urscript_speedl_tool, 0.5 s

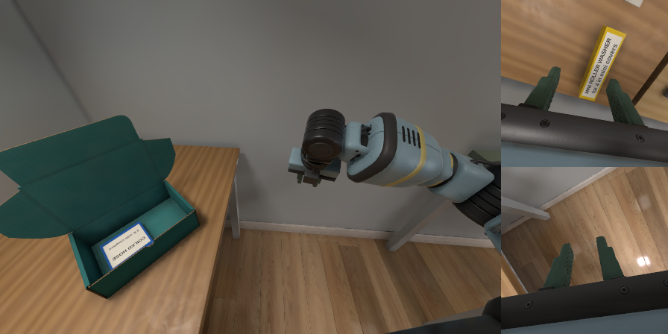R 164 376 359, 13 93 33, 94 -2 -34, 32. L -732 373 -317, 3 100 -5, 7 -5 -100, 62. Base. Head -8 42. Camera 1327, 0 67 74, 100 0 0

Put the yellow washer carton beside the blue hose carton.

speedl(in_tool([0.000, 0.000, 0.000, 0.00, 0.00, 0.00]), a=5) # right
rq_move(180) # right
speedl(in_tool([-0.028, 0.074, 0.114, 0.07, -0.05, 0.17]), a=5) # left
rq_move(110) # left
set_base([0.000, 0.000, 0.000])
set_head([0.00, 0.00])
